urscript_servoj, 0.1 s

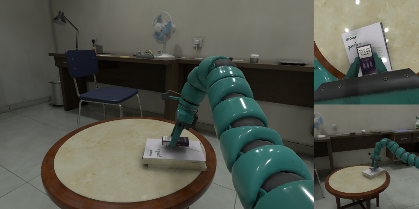R joints -47 34 29 6 8 -40 -75, 759 -68 539, 11 30 -95, 92 -38 -1, 40. Torso joints 102. Camera 220 160 852, 91 -28 -30, -28 -96 3
servoj([-0.8182, 0.5989, 0.5115, 0.1129, 0.1460, -0.6932, -1.3007])
rq_move(163)
set_torso([0.102])

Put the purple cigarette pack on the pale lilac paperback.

servoj([-0.8118, 0.5992, 0.5109, 0.1125, 0.1452, -0.6928, -1.3018])
rq_move(178)
